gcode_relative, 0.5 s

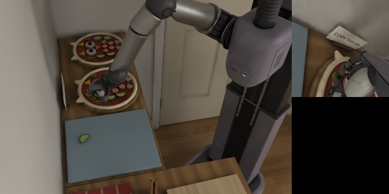R 463 -381 50, 0 0 -100, 31 -95 0, 6, tips 15 26 90, 15 50 92, 6 38 53, -8 36 47. Base. Camera 929 390 987, -48 -50 -72, -73 68 1

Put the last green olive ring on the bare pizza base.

G91 G1 X-6.9 Y-10.8 Z-23.2 A0.2 B-0.2 C0.7 S0.0
